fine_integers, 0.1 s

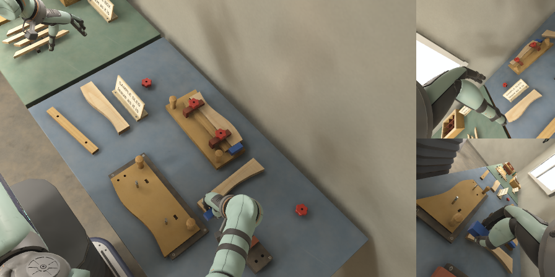R 480 -245 959, 0 0 -100, 2 100 0, 17, tips 13 22 104, 18 51 105, 4 52 105. L 405 315 1240, 0 0 -100, -100 0 0, 81, tips 13 10 103, 18 -89 104, 3 -90 105. Base. Camera 163 -527 2066, 36 37 -86, 77 -64 5
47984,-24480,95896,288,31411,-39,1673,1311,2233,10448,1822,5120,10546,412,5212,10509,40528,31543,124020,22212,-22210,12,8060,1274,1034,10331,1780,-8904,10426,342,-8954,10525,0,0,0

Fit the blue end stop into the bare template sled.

46174,-20096,95956,282,31416,-19,214,1487,4185,9786,1699,3640,9961,344,4544,10234,40511,31583,124015,22211,-22213,10,8060,1274,1034,10331,1780,-8904,10425,342,-8954,10525,-6,15,1
